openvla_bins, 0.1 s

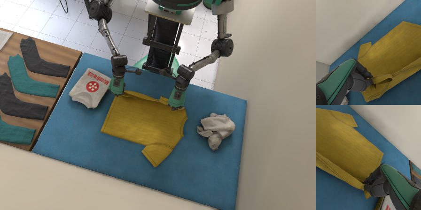R -204 -74 1061, -2 18 98, -28 94 -18, 0, tips 15 40 124, 22 51 126, 3 47 125, -12 47 122, -27 49 109. L 71 -5 1002, -6 26 96, 28 -92 27, 0, tips 15 -41 125, 22 -53 126, 2 -49 125, -12 -47 122, -28 -49 109. Base. Camera 1031, 9 -35 -93

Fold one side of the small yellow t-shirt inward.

128 130 127 131 128 128 0 128 128 128 128 128 128 128 128 128 128 128 128 128 128 128 126 136 126 129 128 128 1 128 128 128 128 128 128 128 128 128 128 128 128 128 128 128 128 128 128
